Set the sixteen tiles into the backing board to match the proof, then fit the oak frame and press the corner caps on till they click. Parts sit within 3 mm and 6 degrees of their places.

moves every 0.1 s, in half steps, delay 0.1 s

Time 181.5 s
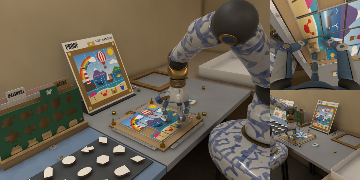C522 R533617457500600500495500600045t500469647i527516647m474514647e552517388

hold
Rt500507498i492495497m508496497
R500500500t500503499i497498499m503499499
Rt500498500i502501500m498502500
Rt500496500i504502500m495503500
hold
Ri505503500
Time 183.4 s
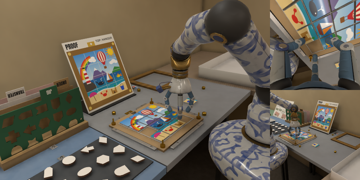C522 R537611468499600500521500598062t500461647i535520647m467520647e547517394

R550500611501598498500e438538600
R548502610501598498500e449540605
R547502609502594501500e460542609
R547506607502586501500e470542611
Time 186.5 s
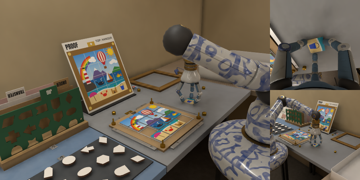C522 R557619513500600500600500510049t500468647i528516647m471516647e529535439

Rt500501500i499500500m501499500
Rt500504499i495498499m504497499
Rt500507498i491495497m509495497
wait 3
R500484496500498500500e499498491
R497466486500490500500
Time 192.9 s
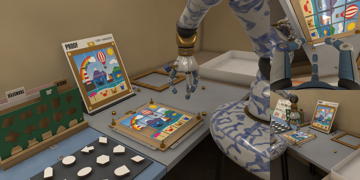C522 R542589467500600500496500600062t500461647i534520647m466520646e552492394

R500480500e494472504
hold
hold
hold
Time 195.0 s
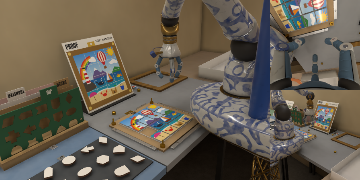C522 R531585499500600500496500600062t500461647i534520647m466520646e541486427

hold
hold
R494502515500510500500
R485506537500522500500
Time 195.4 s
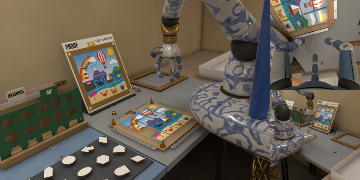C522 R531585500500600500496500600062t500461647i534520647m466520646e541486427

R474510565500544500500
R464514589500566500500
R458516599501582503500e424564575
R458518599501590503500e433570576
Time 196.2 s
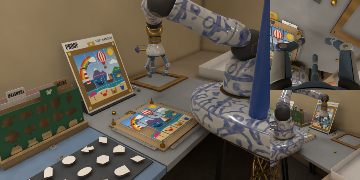C522 R517591533501600499581500558062t500461647i534520647m466520646e517508454

R439528592504582501500e483564579
R430532593504570501500e492564585
R422540587501540503500e503562590
R417548577500514504500e511560591
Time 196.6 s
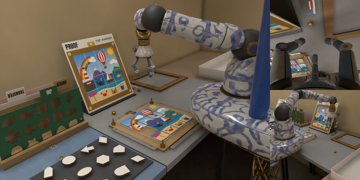C522 R504597553501600499600499501062t500461647i534520647m466520646e513522473

R424554560e514560577
R435556543
R458552524
R478540511
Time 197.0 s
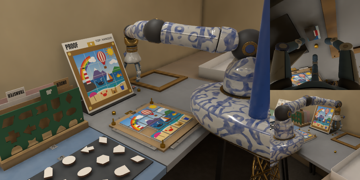C522 R489608566501600498600499495062t500461647i534520647m466520646e517535491

R490526503503500503500
R497516501t500504500i497498500m502498500
Rt500503499i497498499m502499500
Rt500506498i493496498m507496498
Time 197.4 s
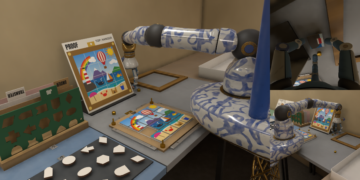C522 R486615568500600500600500495061t500461647i534519647m466520646e517539494

Rt500502500i498499500m503498500
Rt500503500i497498500m503498500
Rt500500501i501501501m499500501
hold
hold
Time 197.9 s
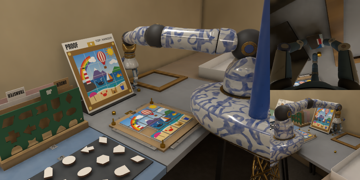C522 R486615568500600500600500495051t500466646i529517646m471517646e517539494

R499510502
R498518506500502500500
R499518504
R499512502
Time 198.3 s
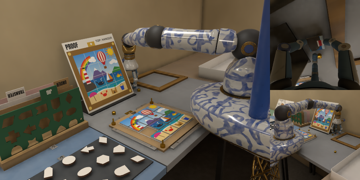C522 R486617568500600500600500494052t500466647i530517647m470517646e518541494

R500506500
R500504500
hold
hold
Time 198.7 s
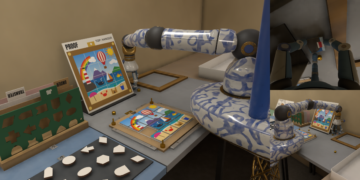C522 R486619568500600500600500494052t500466647i530517647m470517646e518542495

Rt500503500i498498500m502499500
Rt500505500i496497500m504498500
Rt500505500
Rt500505500i496498500m504498500
Rt500501500i499500500m504498500
Rt500504499i496498499m504498499
Rt500507497i491495497m508495497
Rt500508497
Rm508495497
hold
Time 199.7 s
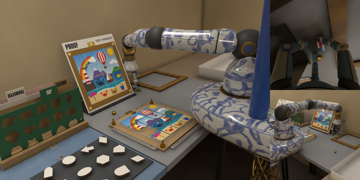C522 R486619568500600500600500494045t500470647i527516647m473516647e518542495

hold
R500482500
R508464497
R535450482e485460462
R564446463e477450433
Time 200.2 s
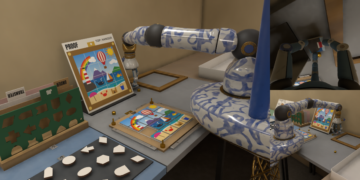C522 R487614568500600500600500494045t500470647i527516647m473516647e517539494

R577462436e476448410
R577486415499494497500e479454401
R559496397499466497500e485458397
R537498388499434497500e494458398
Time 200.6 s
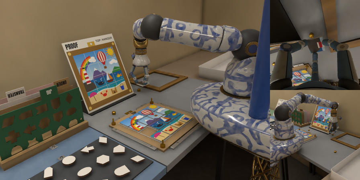C522 R503608553498600500600502499045t500470647i527516647m473516647e513528476

R520498381500416496500e502458393
R511500377500412496500e511458392
R506500373499416497500e519460393
R504500372499422497500e527462395
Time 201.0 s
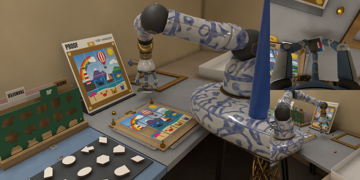C522 R506608527499600501583501556045t500470647i527516647m473516647e513519453

R500498373499430497500e536464396
R498498372499438497500e545466399
R497500374499444497500e552470402
R497500374498450499500e557474407
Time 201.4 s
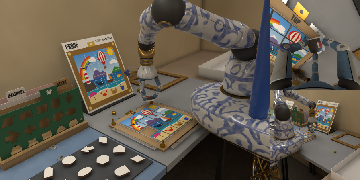C522 R506608500499600501546500589045t500470647i527516647m473516647e520511430

R495500373498456499500e564478411
R495502373498460499500e568482417
R495504373498464499500e572486423
R496506376498470499500e571490431
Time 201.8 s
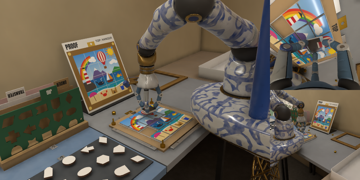C522 R505608472499600500515500599045t500470647i527516647m473516647e534506410

R496510386498476499500e564496444
R496512402498480499500
R498514430500486500500e534492479
R498516456500492500500e515484500
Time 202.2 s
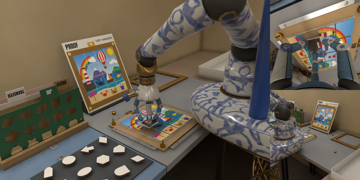C522 R504611449500600500498500600045t500470647i527516647m473516647e548505397

R497514480
R499510493
R500506500
R499504502
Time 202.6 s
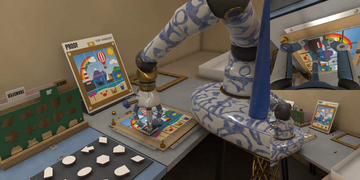C522 R504614445500600500496499600045t500470647i527516647m473516647e550504397

hold
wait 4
R502498501
hold
hold
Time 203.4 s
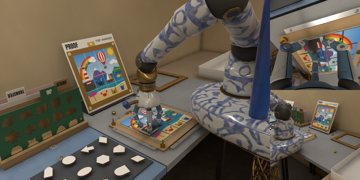C522 R504614445500600500496500600045t500470647i527516647m473516647e550504397

hold
R500500504
R500502506
R500506506
R501510503
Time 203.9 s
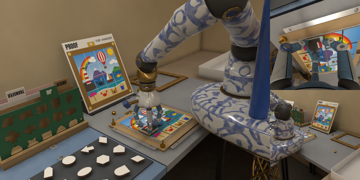C522 R504614446500600500496500600045t500470647i527516647m473516647e549504397

R500510500
R500508500
hold
R500502500
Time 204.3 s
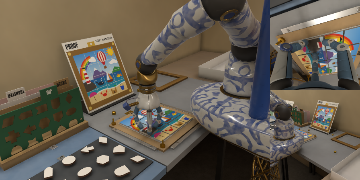C522 R504616446500600500496500600045t500470647i527516647m473516647e548505397

R500502500
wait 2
Rt500507498
Rt500504499i494496498m506496498
Rt500499499i499499499m500499499
Rt500495500i503501500m497501500
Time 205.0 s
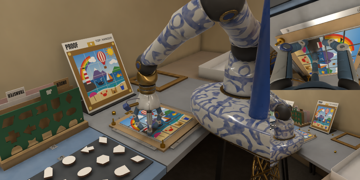C522 R504617446500600500496500600045t500470647i527516647m473516647e548505397

Rt500495500i504502500m496502500
Ri504502500
hold
hold
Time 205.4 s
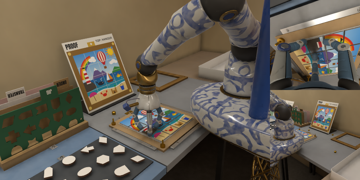C522 R504617446500600500496500600052t500465647i529517647m471517647e548505397

Rt500499500m497502500
R500498500
Rt500497500i502501500m496503500
R500494500t500496500i503502500m497502500
R500492500t500497500
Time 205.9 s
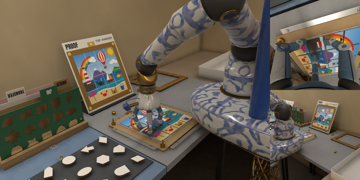C522 R504616446500600500496500600057t500464647i531518647m468519647e548505397

R500492500
R500492500
hold
hold
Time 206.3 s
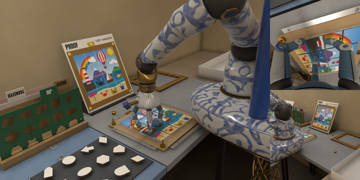C522 R504615446500600500496500600062t500461647i533520647m466520647e549504398

hold
R500480500t500494500i505503500m495502500
R502460501t500489500i510505500m491505500
R502450501i509505500
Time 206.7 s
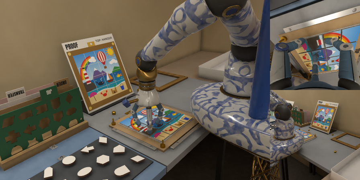C522 R504612446499600500496500600066t500458647i535521647m464521647e549503398

R500450500e521456522
R500462500e516458526
R499478502e510474519
R498490499e503490510
